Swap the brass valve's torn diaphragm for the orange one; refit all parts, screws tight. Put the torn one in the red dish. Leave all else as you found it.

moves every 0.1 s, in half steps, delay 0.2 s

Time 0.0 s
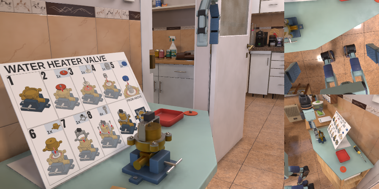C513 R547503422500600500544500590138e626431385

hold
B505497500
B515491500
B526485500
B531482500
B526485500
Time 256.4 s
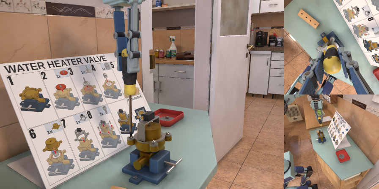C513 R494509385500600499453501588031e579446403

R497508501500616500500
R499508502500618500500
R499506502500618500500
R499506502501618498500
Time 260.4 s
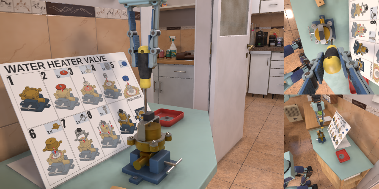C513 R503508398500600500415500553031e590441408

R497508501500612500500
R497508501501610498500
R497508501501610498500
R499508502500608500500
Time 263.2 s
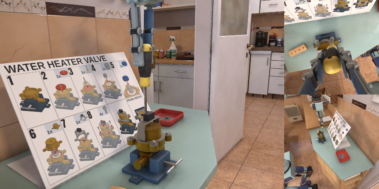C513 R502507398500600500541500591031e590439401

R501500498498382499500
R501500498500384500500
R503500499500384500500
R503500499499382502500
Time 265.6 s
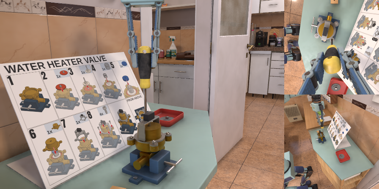C513 R503508398500600499402500518031e590441410

R497508501502614501500
R497508501500616500500
R497508503500618500500
R499508502500616500500e500498491
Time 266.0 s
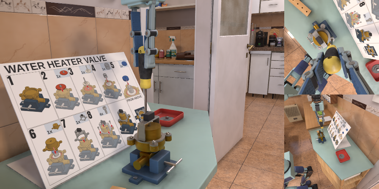C513 R502508398500600500450500587031e590440405

R497508501501616498500e499498493
R499508502501614498500e499498488
R499508502500616500500
R499508502500614500500
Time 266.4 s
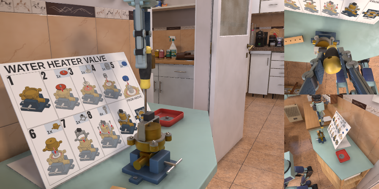C513 R502508398500600500534500594031e590440403

R499508502501616498500
R500508500501616498500
R502508501502614501500
R502508501500614500500
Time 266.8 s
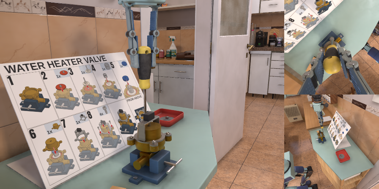C513 R502508399500600499594500534031e590439400

R500508500500616500500
R500508500501614498500
R501508498501606498500
R501500498500570500500
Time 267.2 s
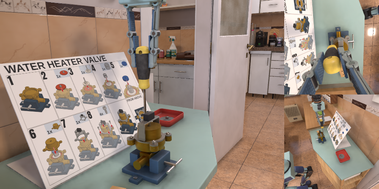C513 R503509399500600500587500452031e590439397

R500492500500518500500
R500490500500454500500
R498494499500406500500
R497498501500386500500
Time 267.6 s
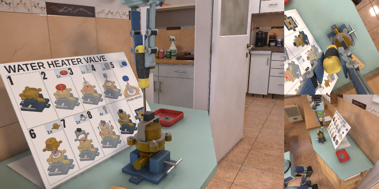C513 R503508399500600500566500425031e590439395

R497500501500384500500
R500500500500386500500
R499500497500384500500e500502520
R499500497500384500500
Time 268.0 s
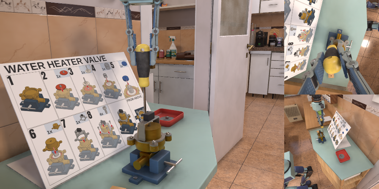C513 R502507399500600500600500502031e590439397

R500500500498382499500
R501500498498384499500
R498500499500382500500
R501500498500384500500
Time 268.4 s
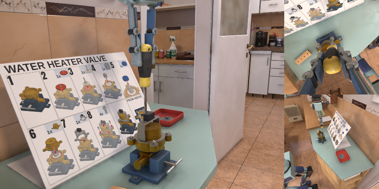C513 R502507398500600499561500579031e590439401

R501500498500384500500
R501500498500384500500
R501500498500382500500
R502500501500382500500
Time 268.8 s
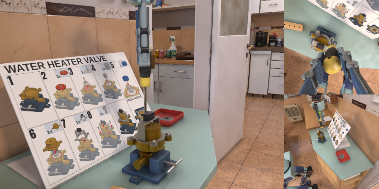C513 R502507398500600500477500597031e590440404

R502500501500384500500
R502500501500384500500e498506523
R503500499500382500500
R502500501500384500500
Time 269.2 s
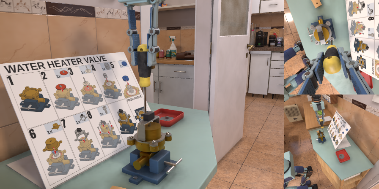C513 R502507398500600500409500542031e590440407

R502498501500392500500
R500498500500430500500
R500500500
hold
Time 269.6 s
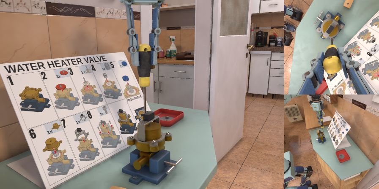C513 R503507398500600500407500462031e589442412

R500500500500500500500
hold
R500500500500494500500
R502500501498462499500
R502502501498434499500
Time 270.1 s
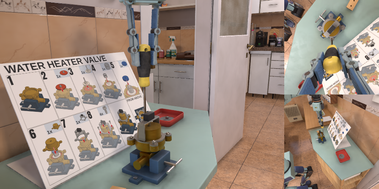C513 R503507398500600500409500458031e589442412

R501508503500458500500
R500512500500502500500
R500510500500554500500
R498508499500594500500
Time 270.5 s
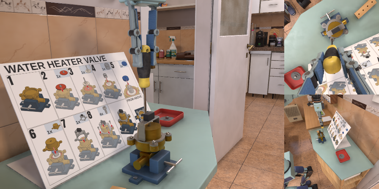C513 R503508398500600500427500432031e589443414

R497508497501612498500
R496508498501616498500
R498508499500614500500
R498508499500614500500
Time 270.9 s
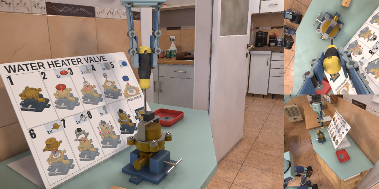C513 R503508398500600500401500485031e589441411

R498508499501616498500
R497508501501616498500e499498488
R497508501500616500500e500498491
R497508501500616500500
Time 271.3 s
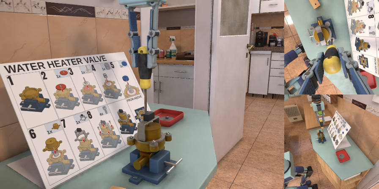C513 R502509398500600500425500566031e590440406

R497508501501614498500
R497508501501614498500
R499508502500616500500
R501508503500616500500
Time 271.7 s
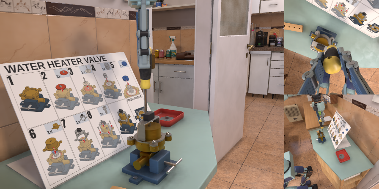C513 R502509398500600500501500600031e589440404

R499508502501616498500
R500508500501614498500
R502508501501616498500
R502508501500616500500
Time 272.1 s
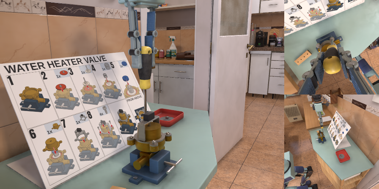C513 R502509398500600499577501564031e590439400

R500508500501614498500
R500508500501616498500
R502508501500616500500
R503506499500606500500
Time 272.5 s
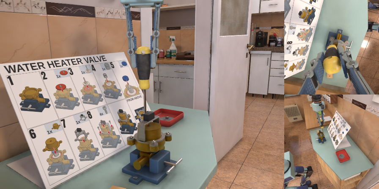C513 R502509399500600500599500483031e590439397

R501498498501568498500
R498490499501516498500
R500490500500456500500
R499494502499408502500
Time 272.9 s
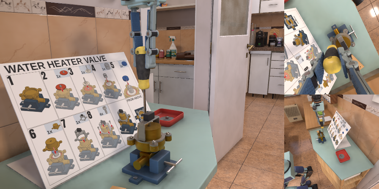C513 R503509399500600500563500422031e590439395

R498498499500388500500
R498498499500384500500e497502521
R498500499498382499500
R499500502498382499500
